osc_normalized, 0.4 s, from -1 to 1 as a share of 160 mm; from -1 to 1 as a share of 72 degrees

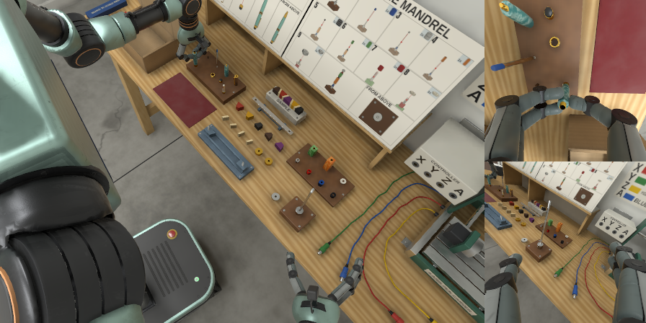R 409 -350 194, 75 55 -36, 66 -65 39, 126, tips 0 -75 146, 12 74 147, -12 74 147. L 505 426 69, 5 5 -100, -99 -9 -6, 5, tips 0 12 130, 12 -10 131, -12 -10 131. Base. Camera 170 -336 927, 27 35 -90, 84 -54 4

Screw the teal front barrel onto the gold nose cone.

[-0.002, 0.000, 0.000, 0.000, 0.000, 0.000, -1.00, 0.000, 0.000, 0.000, 0.000, 0.000, 0.000, 0.000, 0.000, 0.000, 0.009, -0.012, 0.004, 0.000, -0.021, 0.593, 1.00, 0.000, 0.000, 0.000, 0.000, 0.000, 0.000, 0.000, 0.000, 0.000, 0.000, 0.000, 0.000]
